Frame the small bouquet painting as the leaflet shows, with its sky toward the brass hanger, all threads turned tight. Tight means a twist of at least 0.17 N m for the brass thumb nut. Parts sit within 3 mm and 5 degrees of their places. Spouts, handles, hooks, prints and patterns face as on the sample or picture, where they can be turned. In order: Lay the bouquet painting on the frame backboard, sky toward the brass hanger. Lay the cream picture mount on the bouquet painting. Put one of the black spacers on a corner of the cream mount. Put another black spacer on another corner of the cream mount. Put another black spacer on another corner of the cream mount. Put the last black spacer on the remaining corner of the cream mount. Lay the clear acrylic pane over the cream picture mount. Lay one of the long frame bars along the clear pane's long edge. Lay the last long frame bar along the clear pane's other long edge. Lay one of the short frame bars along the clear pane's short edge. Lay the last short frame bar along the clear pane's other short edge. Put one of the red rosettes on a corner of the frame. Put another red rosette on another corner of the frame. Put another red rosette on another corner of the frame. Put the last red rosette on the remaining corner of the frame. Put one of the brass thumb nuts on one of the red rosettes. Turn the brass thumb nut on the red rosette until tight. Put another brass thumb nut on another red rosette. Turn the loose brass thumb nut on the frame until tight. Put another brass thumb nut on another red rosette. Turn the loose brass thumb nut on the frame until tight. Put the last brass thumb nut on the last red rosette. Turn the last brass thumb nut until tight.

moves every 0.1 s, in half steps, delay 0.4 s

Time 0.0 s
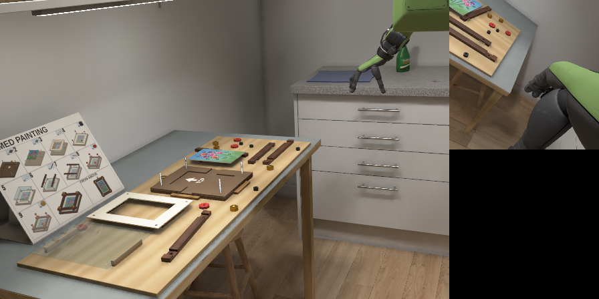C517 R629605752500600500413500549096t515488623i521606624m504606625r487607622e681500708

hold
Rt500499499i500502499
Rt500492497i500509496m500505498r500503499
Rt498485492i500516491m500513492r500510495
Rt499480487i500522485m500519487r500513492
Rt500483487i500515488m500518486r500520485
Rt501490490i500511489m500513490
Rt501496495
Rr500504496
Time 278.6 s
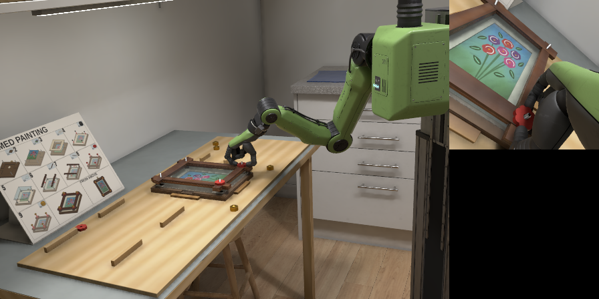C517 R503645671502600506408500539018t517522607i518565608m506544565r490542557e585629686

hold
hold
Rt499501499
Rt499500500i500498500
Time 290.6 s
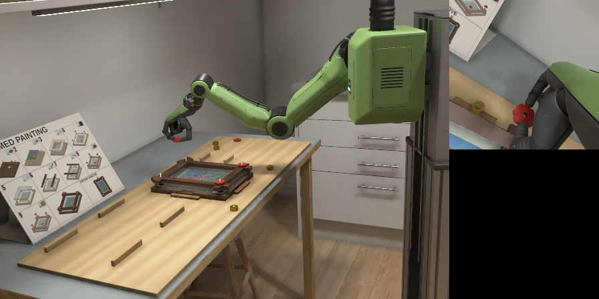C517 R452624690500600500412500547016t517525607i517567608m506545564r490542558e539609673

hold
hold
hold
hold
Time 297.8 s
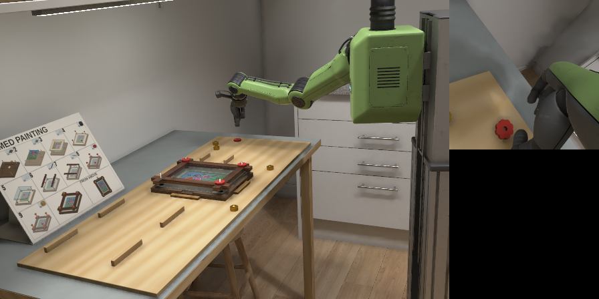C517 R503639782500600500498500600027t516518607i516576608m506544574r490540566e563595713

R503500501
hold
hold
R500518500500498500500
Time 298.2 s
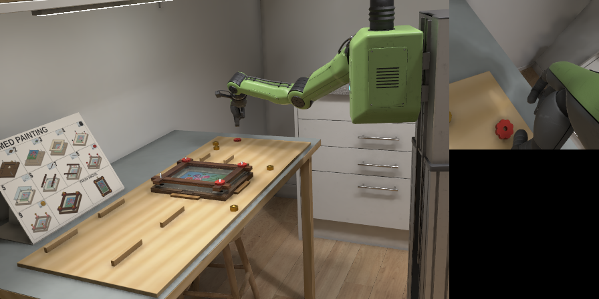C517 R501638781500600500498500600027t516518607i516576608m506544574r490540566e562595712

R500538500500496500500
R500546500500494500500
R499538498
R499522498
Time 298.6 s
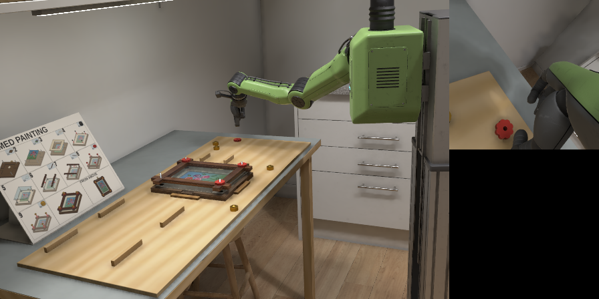C517 R501640781500600500497500600027t516518607i516576608m506544574r490540566e562595712

R500506500501498502500
hold
hold
R500500500500500500500
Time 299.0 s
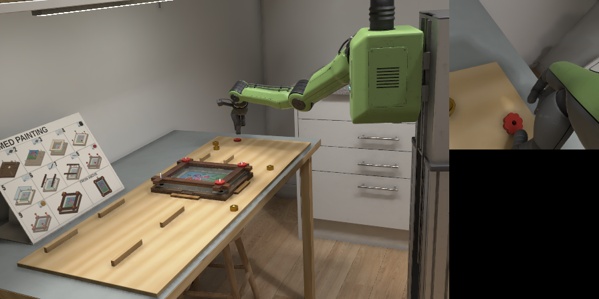C517 R501648781500600499494501600027t516518607i516576608m506544574r490540566e562597711

hold
R500510500500498500500
R501526502500494500500
R501538502500494500500
R501536502500494500500
R500524500500494500500
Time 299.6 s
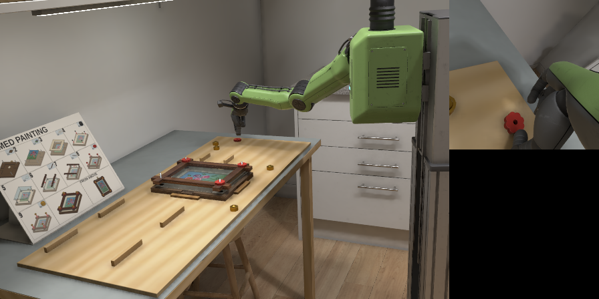C517 R501648781500600500494500600027t516518607i516576608m506544574r490540566e562597711

R499510498
hold
hold
Rt501505500i501495500
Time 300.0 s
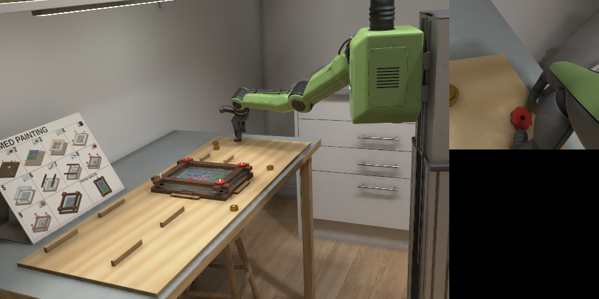C517 R502655782500600500489500599027t516518607i516576608m506544574r490540566e561597710

R500500500
Ri501495500
Ri500495500
Rt500501500i500495500
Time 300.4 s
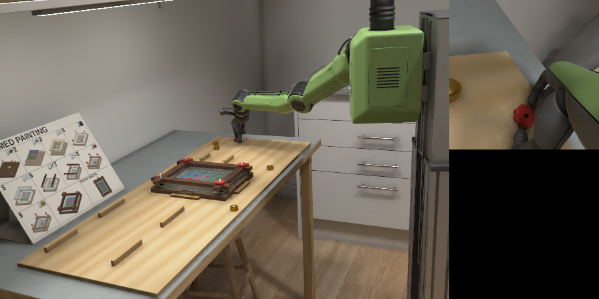C517 R501656782500600500488500599026t516519607i516575608m506544574r490540566e561598710

Rt500498500i500495500
Rt499496500i500498500
Rt500502499i500499499
Rt500505499i500498499m500500497r500500497
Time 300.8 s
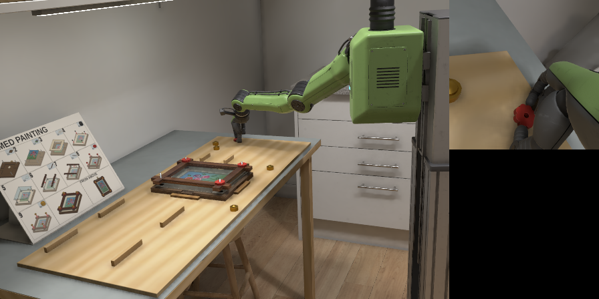C517 R501656782500600500488500599018t517523607i517568608m506544574r490540566e561598710

Rt501506499i501497499
R500486500500504500500i501496499m500500497r500500497
R500462500500508500500m500500497r500500497
R488452483499502498500t500503499i500495498m500500497r500500497
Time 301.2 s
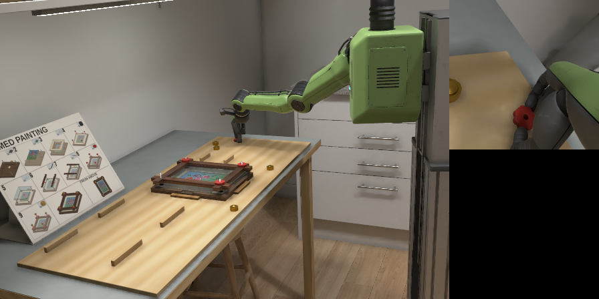C517 R501656782500600500488500599017t516523606i517566607m506544574r490540565e561598710

R466460455497490497500m500500497
R449472431496480495500m500500497r500501497
R442476416496474493500
R445476411495470491500m500500497
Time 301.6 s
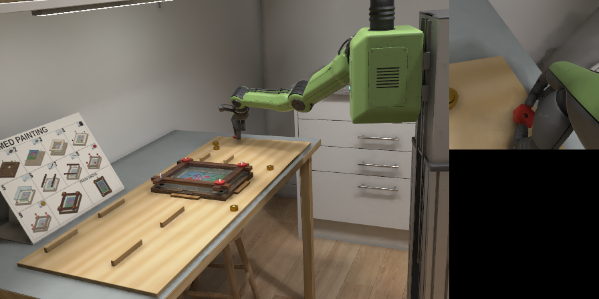C517 R501650781501600500491500600016t517524607i518567608m506544569r490540561e562597710

R446476409494470494500m500501498r500501499
R446478409494470496500
R445480407494468496500
R445482407495468497500
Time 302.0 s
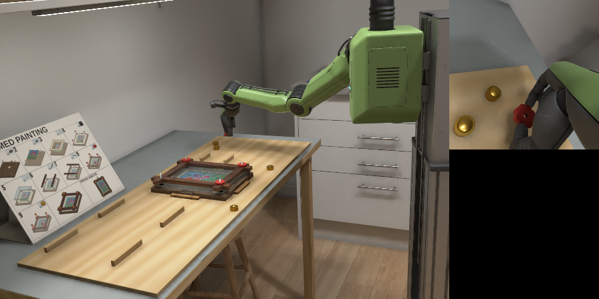C517 R489644764506600497473504596016t517525607i517567608m506544566r490541558e559601705

R445484405496468499500
R446486404496468499500
R448486403496468499500
R448488403496468501500
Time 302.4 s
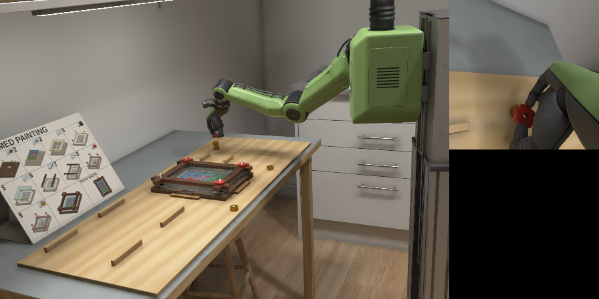C517 R478639744510599495452509587016t517525607i517567608m506545565r490542558e554604698

R448490403496466501500
R448490402496466501500
R448490402497466503500
R450494401497466505500
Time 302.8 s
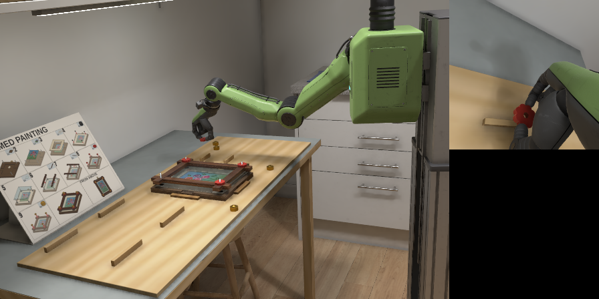C517 R468636723510599495432511572016t517525607i517567608m506545565r490542558e548606688

R452494400497466505500
R452496400499466504500
R452498400500466506500
R453500400500468506500
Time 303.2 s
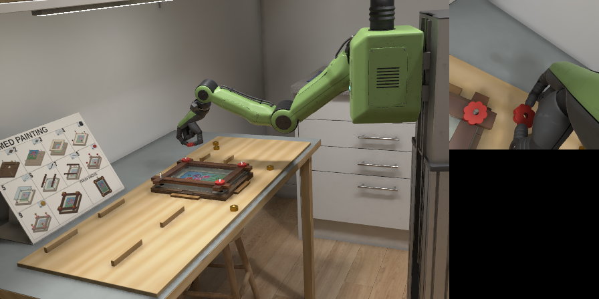C517 R457635702510599496415511552016t517525607i517567608m506545565r490542558e541607677

R455502399500468506500
R458502400501468508500
R460502400503468509500t498502498r500501499
R467510414503474508500
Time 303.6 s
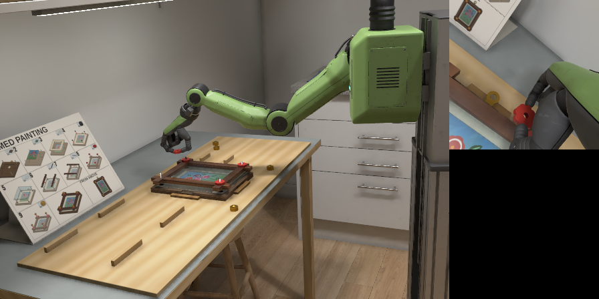C517 R446634681507600497405507529016t517525607i517567608m506545565r490542558e536605666

R480522439502482506500
R488522466501490504500
R497512484
hold
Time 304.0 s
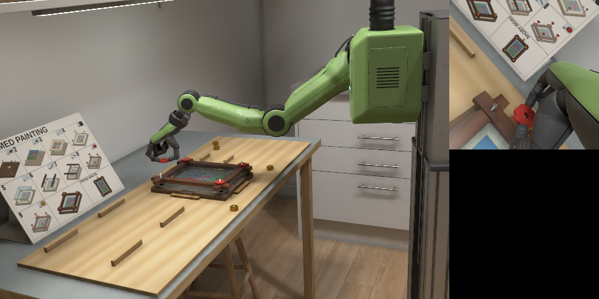C517 R438635661502600500400502507016t516525607i517567608m506545565r490542557e532602655

hold
hold
R500506500500500500500
R501512497
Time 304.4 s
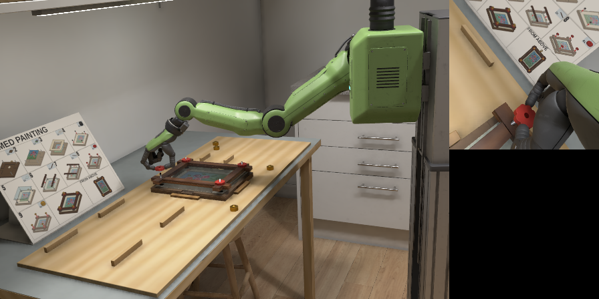C517 R436638657500600500400500502016t516525606i517567608m506545565r490543557e532603653

R501516497
R500514500
hold
R500502500
hold
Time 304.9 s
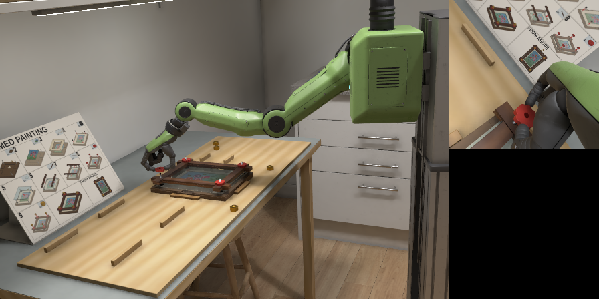C517 R436640656500600500400500502016t516525606i517567608m506545565r490543557e533603653

hold
R500512500
R500522500498504501500
R500518500494508500500
R500506500492512501500
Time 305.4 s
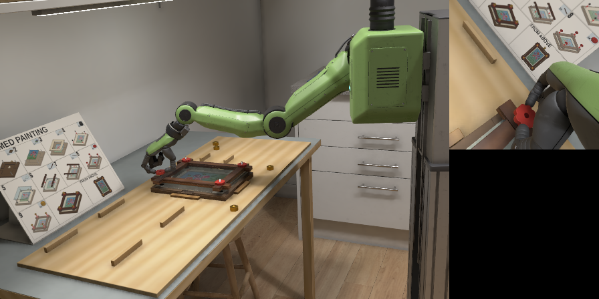C517 R436641656500600500400500502016t516525606i517567608m506545565r490543557e533603653

R500500500490514501500
R503498501490514501500
R501498502490514501500
R500500500490514501500
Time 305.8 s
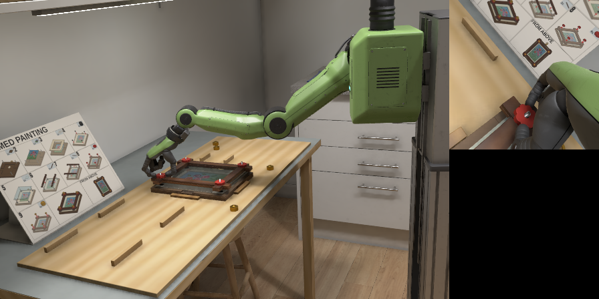C517 R436645656500600497400500506016t516525606i517567608m506545565r490543557e533604653

R500502500490514501500
R500500500489516504500
R500500500489516504500
R502500499491514503500
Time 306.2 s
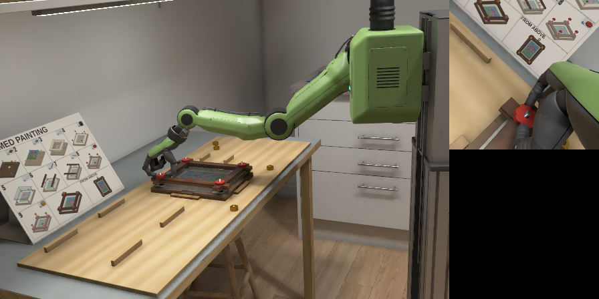C517 R436644656498599490401500517016t516525606i517567608m506545565r490543557e534605653

R502500499491514503500
R500500500489514504500
R500502500491514503500
R500500500492510503500
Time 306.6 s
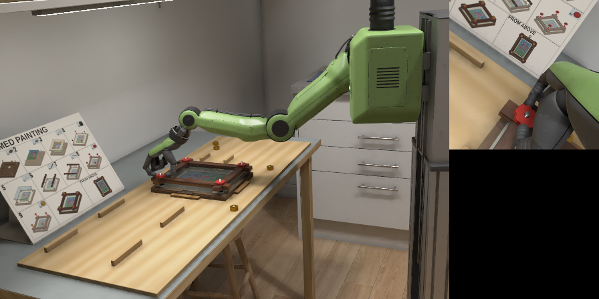C517 R436644656494598482404500528016t516525606i517567608m506545565r490543557e536607653

R500500500496506501500
hold
hold
R500500500504494499500
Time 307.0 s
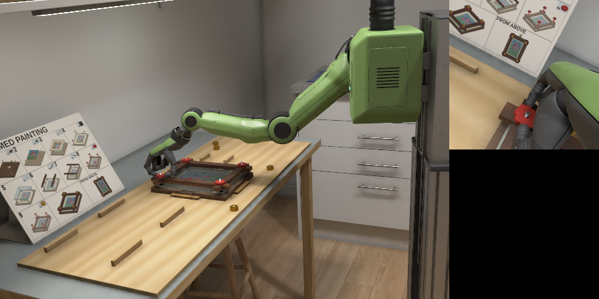C517 R436644656490596476407500537016t516525606i517567608m506545565r490543557e537609653

R499500498507490496500
R499500498505492496500t501502499
hold
hold
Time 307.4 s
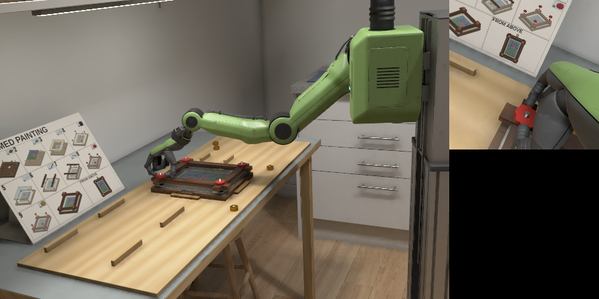C517 R436644656489596475408500538016t516525606i517567608m506545565r490543557e537608653

hold
Rt500501499i501497499
Rt499500500i500499500
Rt500498500i500502500
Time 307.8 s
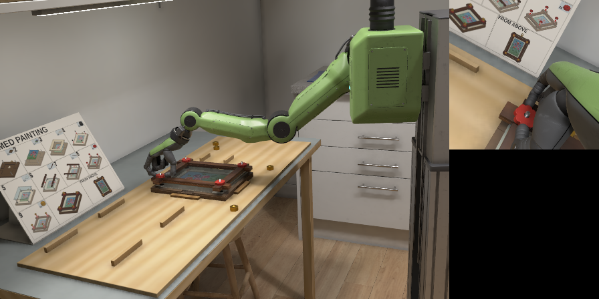C517 R436644656492597478406500534016t517525607i517567608m506545565r490543557e536607653

Rt499497500i499503500
Rt499495501i499504500
Rt499494500i499507500m500499502r500499502
Rt500496500m500499505r500499505
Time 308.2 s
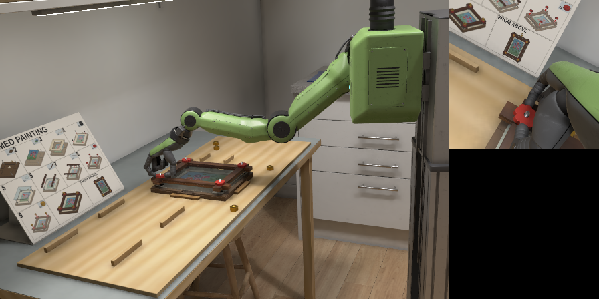C517 R436644656492597478406500534017t516524607i517567608m506545565r490543557e536607653

Rm500500506r500498506
Rm500500506r500499506
Rm500500505r500499504
R500490500r500500503
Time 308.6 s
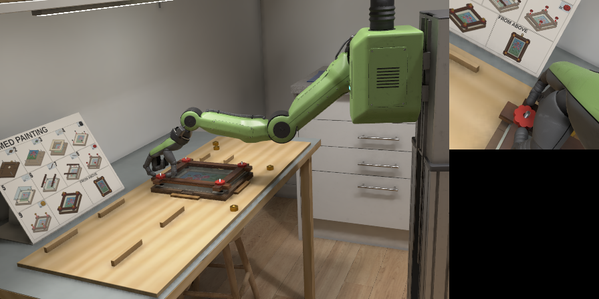C517 R436644655492597478406500534025t515519607i516573608m506544566r490542558e536608653

R500474500
R500464500r500500501
R500464500
R500474500
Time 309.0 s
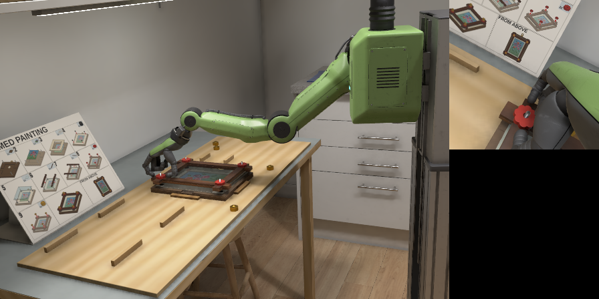C517 R436644655492597478406500534027t516518607i516576608m506544573r490540565e536607653

R500486500
hold
hold
hold
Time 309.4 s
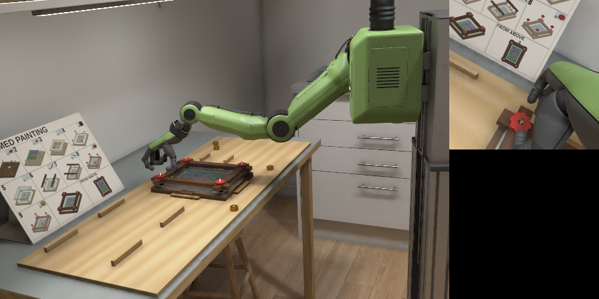C517 R436637656492597478406500534027t516518607i516576608m506544574r490540566e535606653

Rt501500501i500501502
Rt502496508i499507510
Rt501486516i498518516
Rt500476515i499523513
Rt498475508i501518506
Rt500483501
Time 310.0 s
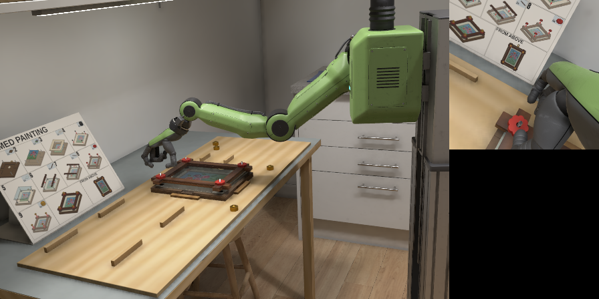C517 R436636656492597478406500534029t517517609i516578611m506544574r490540566e535606653

Rt499493499i501505499
Rt499497499
hold
R501500504t499510502i499491502
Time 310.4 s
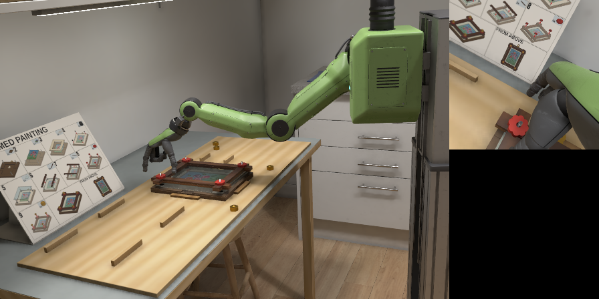C517 R436636656492597478406500534068t516490623i515602624m506544574r490540566e535606653

R508500525504500499500t500518502i500481502
R517500549510502499500
R525500574512504498500t500512500i500488500
R533500590515504495500t500511500i500489500
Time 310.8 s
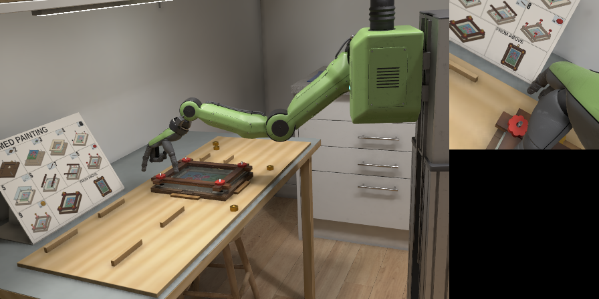C517 R436636656492597478406500534069t515489623i515603624m506544574r490540566e535606653

R536498595517504494500t500513500i500488500
R537496597519504494500t500512500i500488500
R540498598518504492500t500510500i500495500
R540498599518504492500t500498500
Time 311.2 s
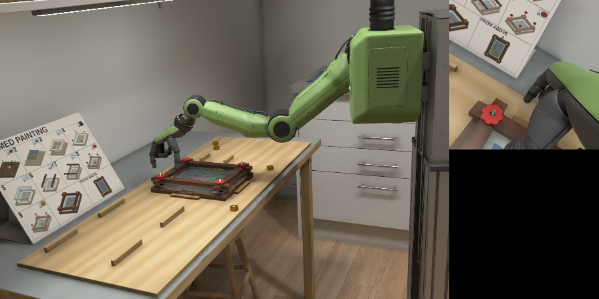C517 R442637671494599486407499536041t515508625i515584626m506544574r490540566e538609660

R540496599518504492500t500502499i500493499m500500499r500500499
R542496598518504492500t500502500i500498500m500500501r500499500
R543498595518504492500t500504499i500497499m499500500r500500499
R543498595518504492500t500508499i500494499m500500498r500500498
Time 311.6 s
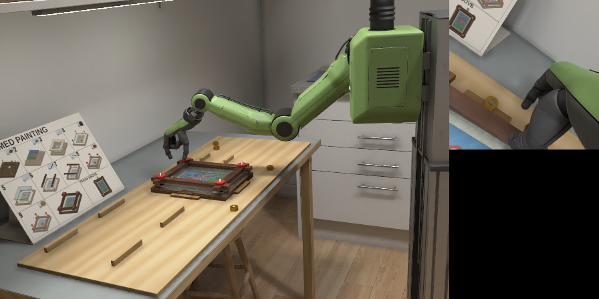C517 R450636692499600500408499539024t515520625i515574626m506544574r490540566e542610671

R543496597518504492500t500501500i500501500m500500501r500500501
R543496597518504492500m500500501r500500501
R545498595518504492500
R545498595518504490500
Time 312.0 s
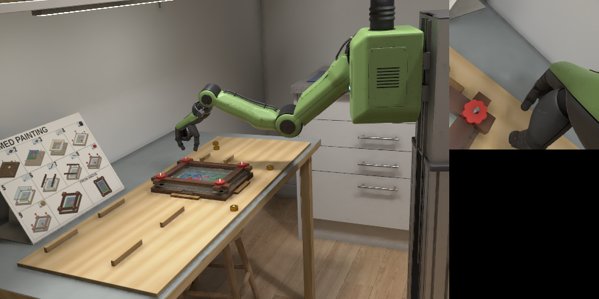C517 R459635713505599514409499542019t515523624i516569625m506544573r490540565e547610682

R545498595518504490500
R544500593518504490500
R544510586516502490500
R541522577515500493500
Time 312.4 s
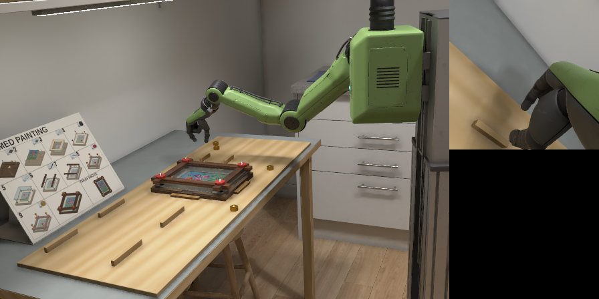C517 R469635734512596526410499544020t515523624i516571625m506544574r490540566e552608692

R527536548509498495500
R513544521
R506530504502498499500
R502510499
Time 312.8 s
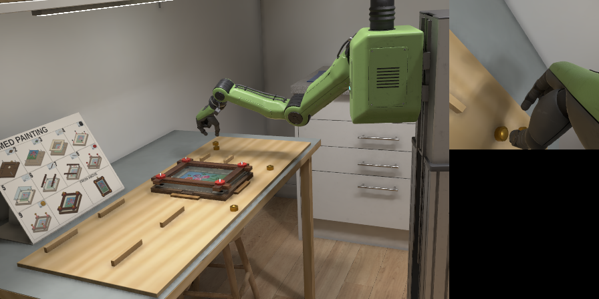C517 R478637753519591537411500545020t515523624i516571625m506544574r490540566e558606699

hold
hold
R498518501500498500500
R498538501500496500500
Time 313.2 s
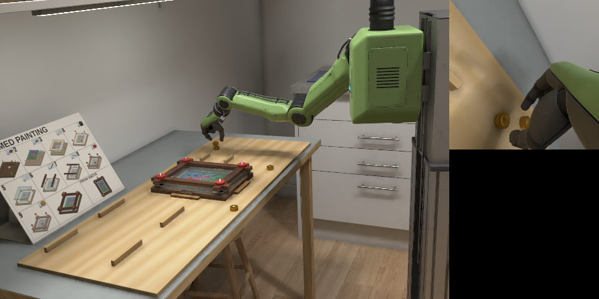C517 R480643756519590539410500544020t515523624i516571625m506544574r490540566e559607700

R498540501500496500500
R500530500
R500516500500498500500
hold
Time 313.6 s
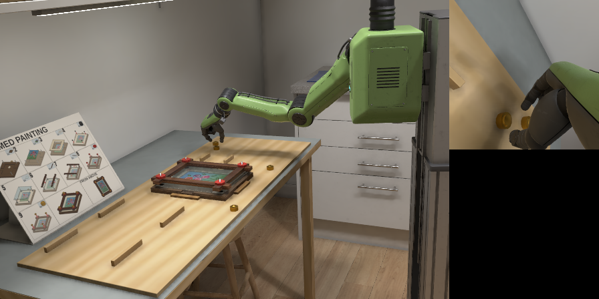C517 R479647756519590539410500543020t515523624i516571625m506544574r490540566e560608699

hold
hold
R500500500t500505500i500496500
hold
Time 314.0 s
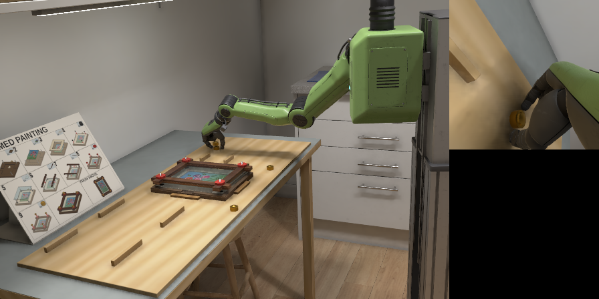C517 R479651757518590540409500541020t515523624i516571625m506544574r490540566e560609698

Rt500505500
Rt500504500i500496500
Rt499504500i499496500
Rt500504500i500496500
Rt500504500i500495500
Rt500503499i500496499
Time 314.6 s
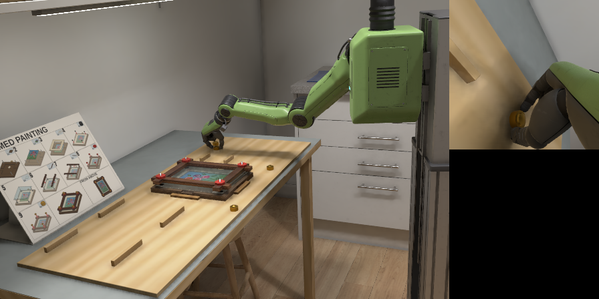C517 R479651757518590540409500541014t515527624i516568625m506544574r490540566e560608698

Rt501508497i501491497m500500497r500500498
Rt501514495i502486495r500500497
R500488500m500500497
R499468498500504500500t501514496m500500497r500500497
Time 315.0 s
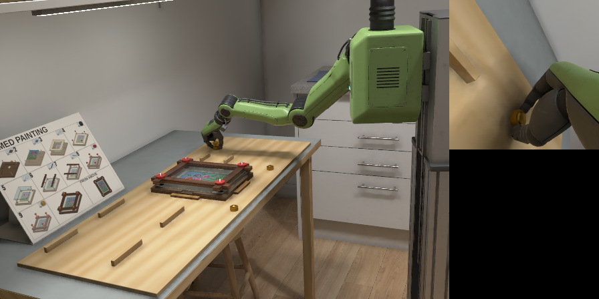C517 R479651757518590540409500541010t515530625i515565626m506544574r490540566e560608698

R499448498m500500497r500500497
R500438500501504502500m500500497
R500438500501504502500m500500497r500500497
R500446500500504500500
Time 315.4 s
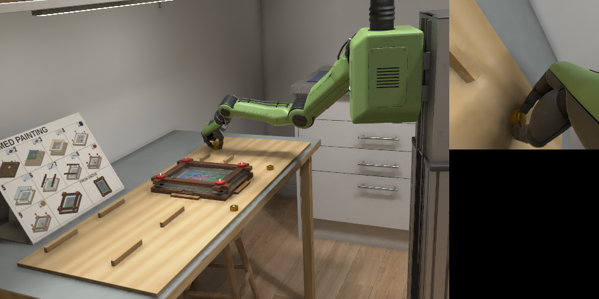C517 R479650757519590540409500542008t515531624i515564625m506544571r490540563e559608699

R500462500m500500497r500501497
R500482500
Rm500500497r500501498
hold
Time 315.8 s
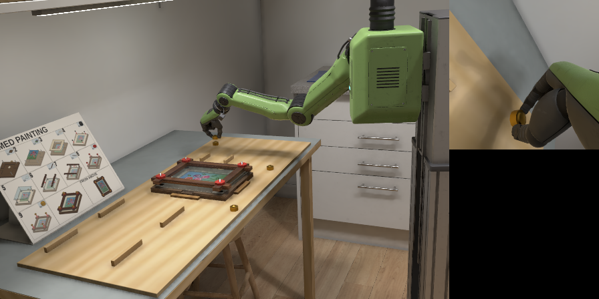C517 R479637756519590539411499545008t515531624i515564625m506544568r490540560e558606701

hold
R500498500m500501498r500501499
R500490500e502492499
R500478500e502480499
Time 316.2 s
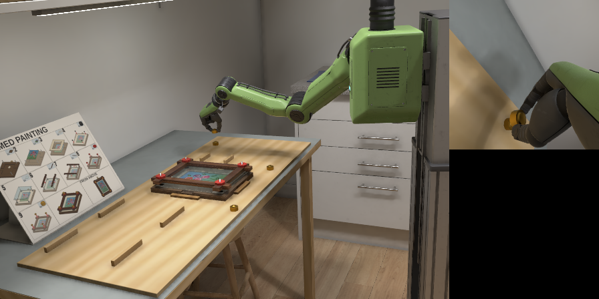C517 R479634757520590539411500546008t515531624i515564625m506544564r490541557e558605701

R502468499e502468499
R502460499e502460499
R500452500e500456500
R500446500e499456503
R500448500e501458502
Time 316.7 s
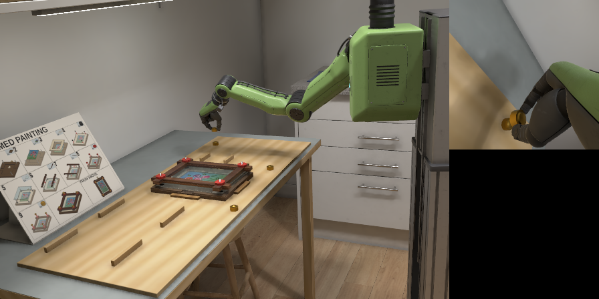C517 R479630757520590539411500546009t515531624i515564625m506545562r490542556e558601701

R499454498e500458500
R499458498e502458499
R500458500e502458499
R502456499e502458499
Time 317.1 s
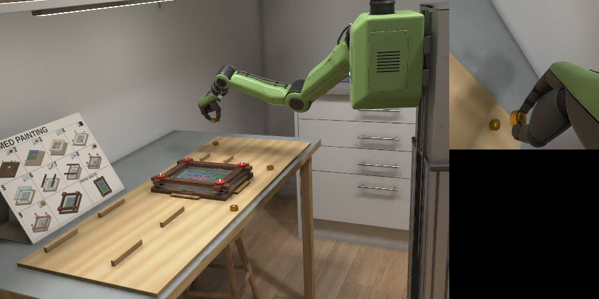C517 R479620757520590540411499546009t515531624i515564625m506545562r490542556e558591701

R502456499e502458499
R500456500e502458499
R500456500e500458500
R500456500e500458500
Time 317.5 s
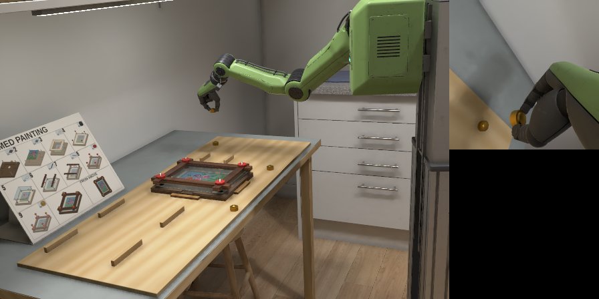C517 R479610757520590539411500546009t515531624i515564625m506545562r490542556e558581701

R500458500e502458499
R500456500e502458499
R502456499e502458499
R502454499e502458499
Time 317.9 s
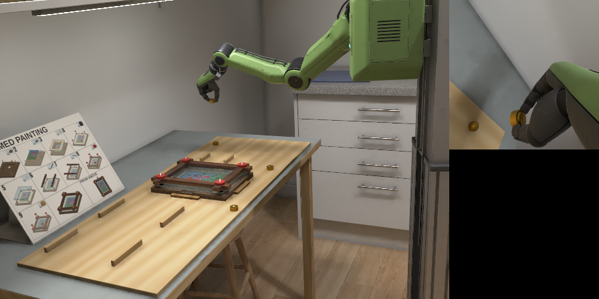C517 R479601757520590539411500546009t515531624i515564625m506545562r490542556e558572701

R500454500e500456500
R500456500e500458500
R499462498e502460499
R499472498e504464499
